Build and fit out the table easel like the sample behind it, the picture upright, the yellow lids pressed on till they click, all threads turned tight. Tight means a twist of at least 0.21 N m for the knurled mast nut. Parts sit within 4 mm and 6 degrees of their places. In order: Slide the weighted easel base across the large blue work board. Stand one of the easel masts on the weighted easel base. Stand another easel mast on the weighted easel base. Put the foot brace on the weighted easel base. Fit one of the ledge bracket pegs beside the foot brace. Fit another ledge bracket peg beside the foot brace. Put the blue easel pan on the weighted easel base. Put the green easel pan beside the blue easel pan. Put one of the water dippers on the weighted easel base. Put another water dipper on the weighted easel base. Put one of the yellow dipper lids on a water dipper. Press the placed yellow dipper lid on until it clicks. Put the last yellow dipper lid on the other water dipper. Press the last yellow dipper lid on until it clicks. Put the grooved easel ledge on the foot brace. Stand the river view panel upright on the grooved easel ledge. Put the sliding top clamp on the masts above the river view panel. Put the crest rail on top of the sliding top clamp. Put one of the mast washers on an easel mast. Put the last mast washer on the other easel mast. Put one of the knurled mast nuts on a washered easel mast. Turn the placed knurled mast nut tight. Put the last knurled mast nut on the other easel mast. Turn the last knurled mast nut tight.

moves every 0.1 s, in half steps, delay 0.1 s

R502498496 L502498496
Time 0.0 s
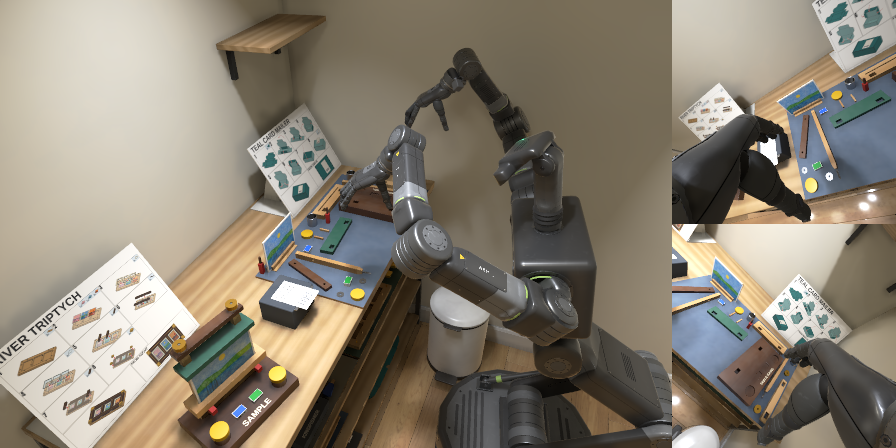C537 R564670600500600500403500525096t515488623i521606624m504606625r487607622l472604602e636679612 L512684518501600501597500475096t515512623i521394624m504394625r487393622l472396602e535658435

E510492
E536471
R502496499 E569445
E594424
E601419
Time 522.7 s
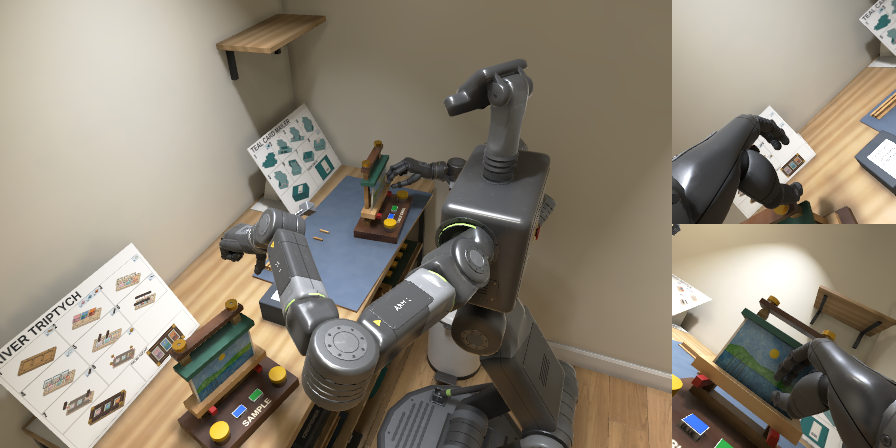C537 R537721602417556499444417499012t515533625i524561625m506561625r490540566l479539560e638717546 L441672452479596517575527439055t515488624i524418625m507418625r490460566l478461560e493638354

R499502502
hold
hold
R497498501
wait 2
R497498501
R496498503
hold
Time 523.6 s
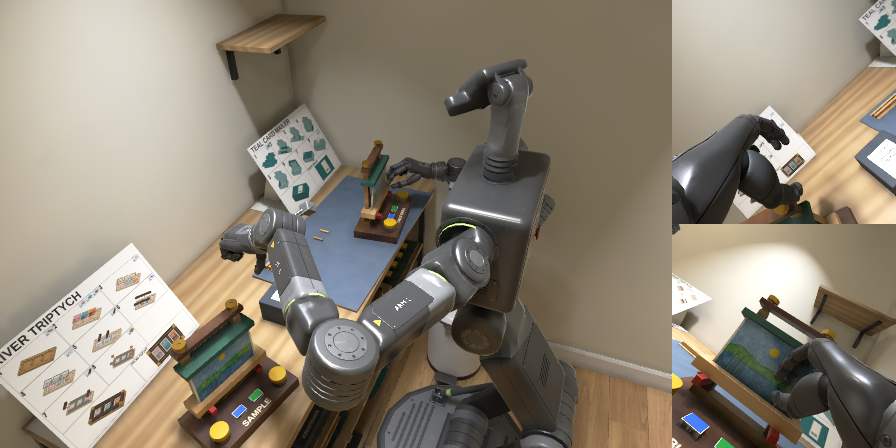C537 R537721602417556499444417499012t515533625i524561625m506561625r490540566l479539560e638717546 L441672452479596517575527439055t515488624i524418625m507418625r490460566l478461560e493638354

hold
hold
R515482492500502496500t500495499i500505500m500505500e531478500
R530460481500504491500t500489499i500511500m500511500e568446508
R526432471499508479500t500484500i500515501m500515501e597398529
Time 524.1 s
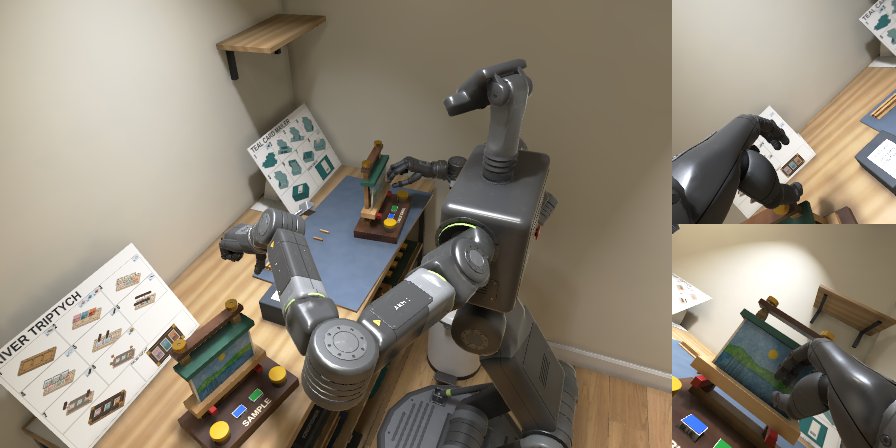C537 R539719601418557500443418500017t515531624i524563625m506563625r490540566l479539560e640715546 L441672452480596517575527439055t515488624i524418625m507418625r490460566l478461560e494638354

R508416462496512469500t500485500i500514500m500514500e599358553
R490422463495512470500e568360560
R482446473496508478500t500496500m500504500e536388552
R480462486497508483500i500501500e515410546
R481466488497508483500e506406546
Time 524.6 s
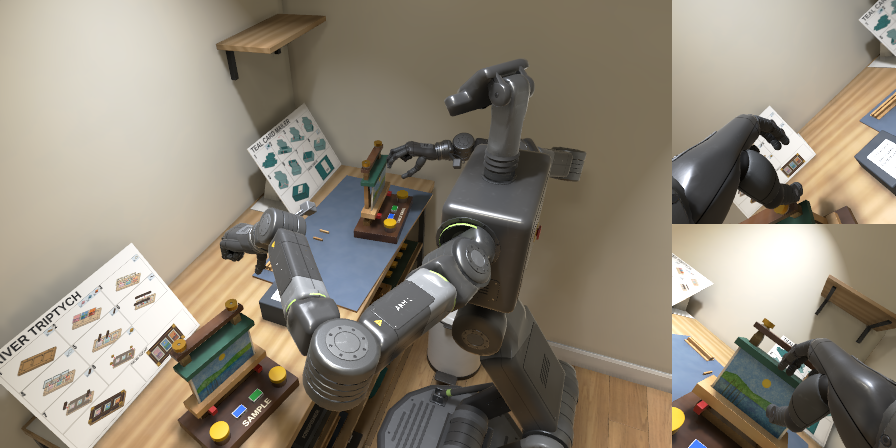C537 R540703594432574504427432507050t515514624i524579625m507579625r490540566l479539560e659686557 L441672451479596517575527439055t515488624i524418625m507418625r490460566l478461560e493638354

R481466488497506485500
R484466487498506486500
R479468485498506486500e483394543
R472470481497504487500e476422537
R470472485497504489500e477464528
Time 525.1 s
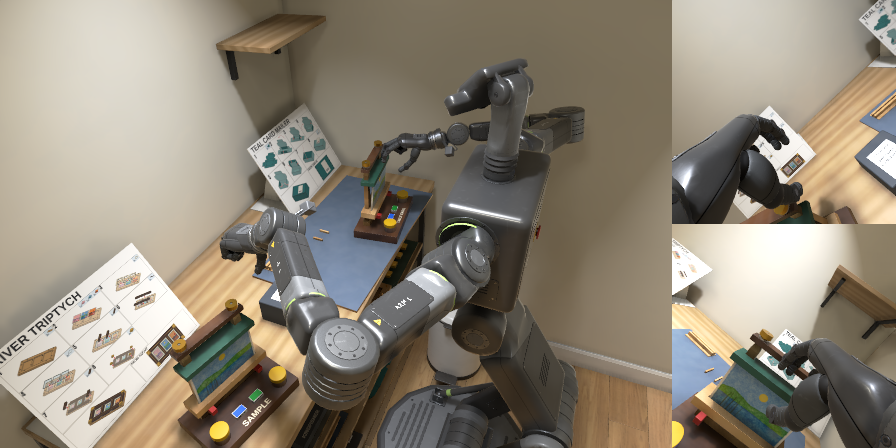C537 R536695590443582507419442512050t515514624i524579625m507580625r490540566l479539560e658660568 L441672452479596517575527439055t515488624i524418625m507418625r490460566l478461560e493638354

R471474490497504489500
R473474491497506487500
R475472492499506488500
R473472491499506488500
R455462486497506483500
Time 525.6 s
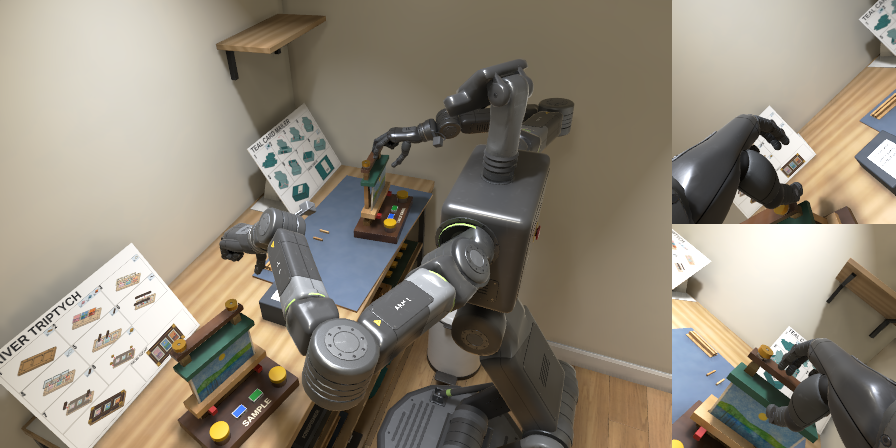C537 R530689587451587507414451517050t515514624i524579625m507580625r490540566l479539560e652657575 L441672452479596517575527439055t515488624i524418625m507418625r490460566l478461560e493638354

R428444479497508476500
R413436476496510473500
R415442477497508476500
R429452482498508481500
R445464485501506485500
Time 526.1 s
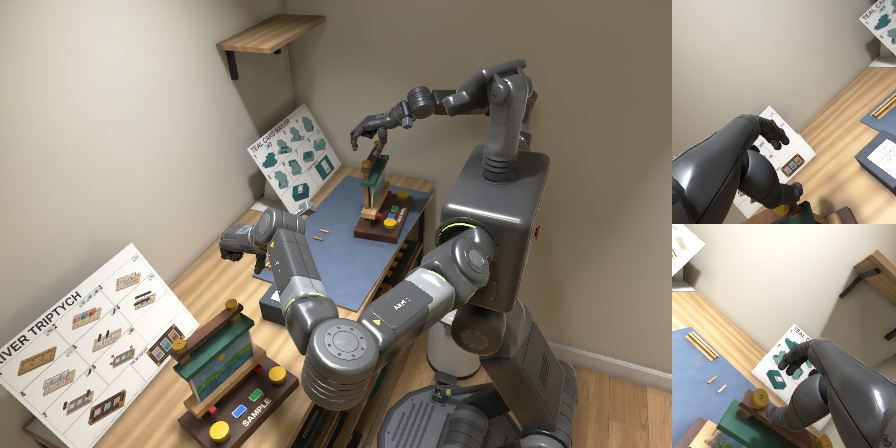C537 R513676583470595507408469524050t515514624i524579625m507580625r490540566l479539560e629652590 L441672452479596517575527439055t515488624i524418625m507418625r490460566l478461560e494638354

R465474489500504491500
R487488495
hold
R504498502500500500500
hold
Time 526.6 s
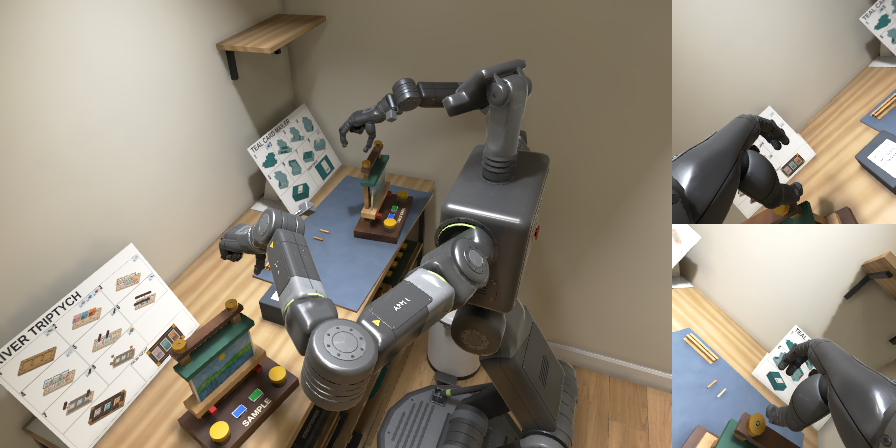C537 R507672581475597507407474526050t515514624i524579625m507580625r490540566l479539560e616647593 L441672452480596517575527439055t515488624i524418625m507418625r490460566l478461560e493638354

hold
R521514504501496507500t500504500i500497500m500496500
R544530511503490515500t500509500i500491500m500491500
R573546519506486523500t500512500i500488500m500488500
R587556522506482528500t500511500i500488500m500488500
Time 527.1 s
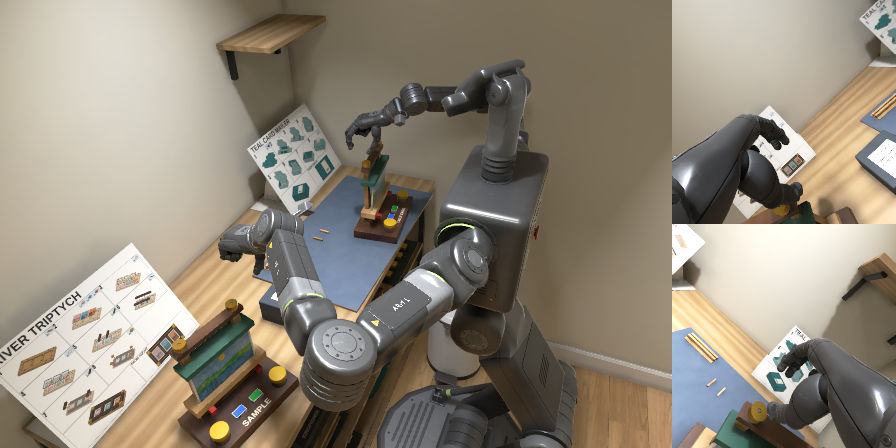C537 R512676582469595508408468522038t515520624i524573625m507573626r490540566l479539560e623650592 L440672452480596517575526439055t515488624i524418625m507418625r490460566l478461560e493638354

R587562524505482530500t500510500i500489500m500489500e632532426
R577560521505482530500t500503500i500495500m500494500
R560554519503486529500t500504500i500496500m500496500
R543544522503492521500t500500499i500499500
R529536522503496517500t501508498i499495499m500495498r500500498l500500499
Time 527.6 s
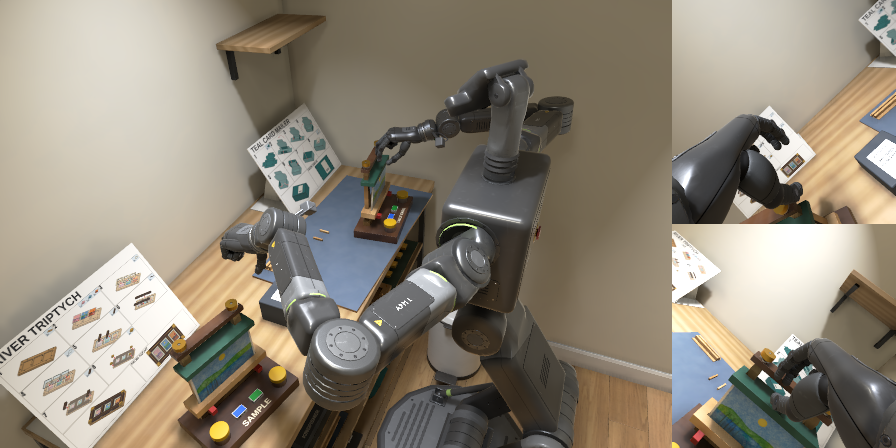C537 R530690588446584506417445508015t515531625i524561625m507561626r490540566l479539560e652656575 L441672452479596517575527439055t515488624i523418625m507418625r490460566l478461560e494639354

R523532521502496514500t500502500i500499500m500500499r500500499l499500500
R520532517502494514500t500506499i500497499m500498499l500500499
R520532514502492514500t499497501i500502500m500502501r500500501l500500501e513598462
R522544518503492517500t499499501e507608452
R522560527502492523500i500502501e492630442
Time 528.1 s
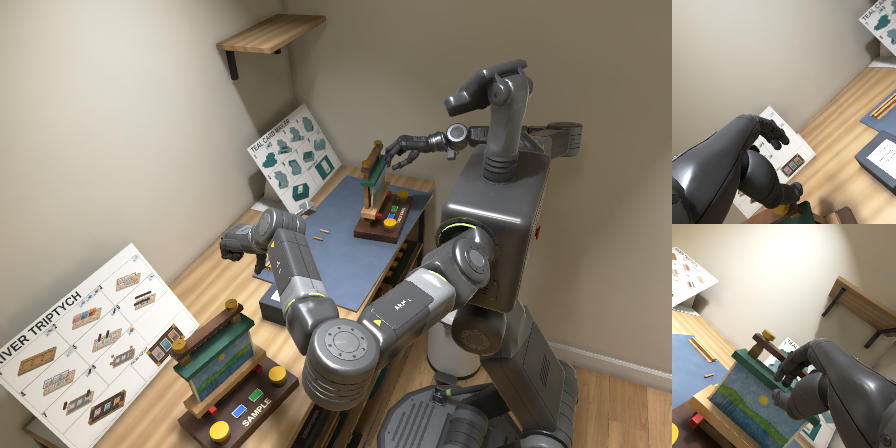C537 R536699592435576504424435504010t515534624i523559625m507559625r490540566l479539560e658671567 L441672452479596517575527439055t515488624i524418625m507418625r490460566l478461560e493638354

R519576534501492530500e472650432
R511576535501494530500e449648433
R503576533502494528500e423646431
R491564527500496518500e414620445
R482550518499496511500e422582464
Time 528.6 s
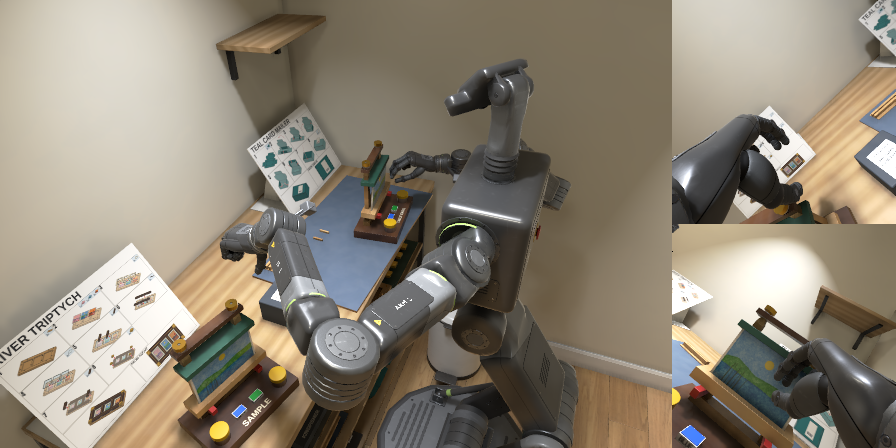C537 R540716600419558501442419500011t515534625i523560626m507560625r490540566l479539560e649706550 L441672452479596517575527439055t515488624i523418625m507418625r490460566l478461560e493638354

R486526511e455540486
Re484514496
hold
hold
hold
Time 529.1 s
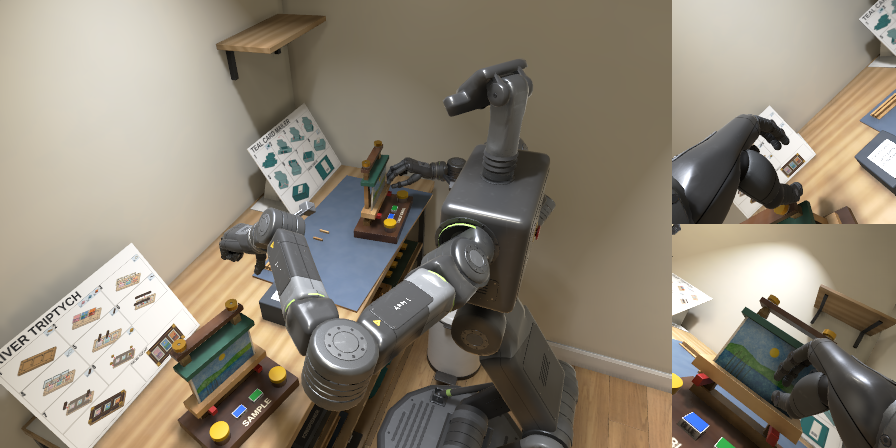C537 R537721602417556499444417499011t515534625i523560626m507560625r490540566l479539560e638717546 L441672452479596517575527439055t515488624i524418625m507418625r490460566l478461560e493638354

hold
R497500501
R497498501
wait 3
R496498503
R494498504
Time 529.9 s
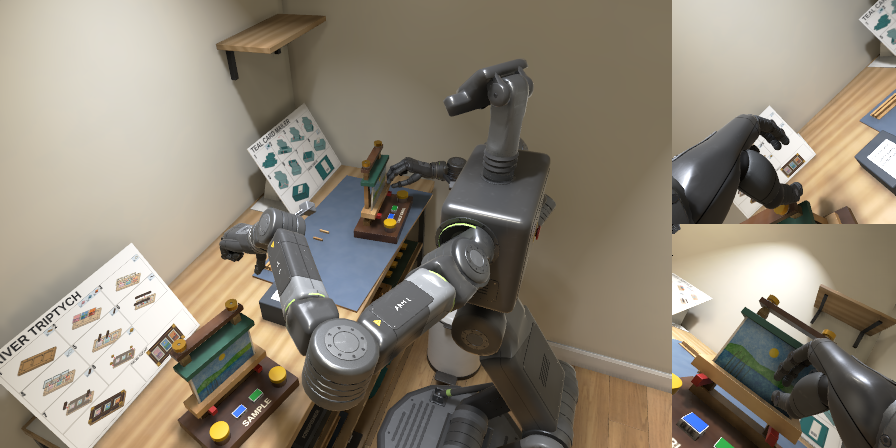C537 R537721602417556499444417499011t515534625i523560626m507560625r490540566l479539560e638717546 L441672452479596517575527439055t515488624i524418625m507418625r490460566l478461560e493638354

hold
hold
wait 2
R500498500 L498498499
Re504510502 Le502506501
Re507518504 Le501514503
